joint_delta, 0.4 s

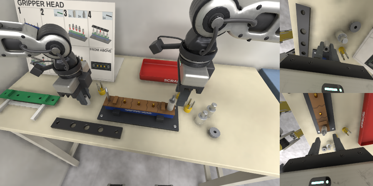R joints 98 39 -89 121 -82 92 0, 352 -111 971, 0 0 -100, 99 -14 0, 42. L joints 108 49 -116 116 -85 74 -34, 391 197 900, 0 0 -100, 99 -14 0, 19. Torso joints 379. Base. Head 1 49. Camera 118 1 1249, 65 1 -76, 1 -100 0

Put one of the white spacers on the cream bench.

R488466475491476472523500 L472494488493470476506481 T501 B500500500
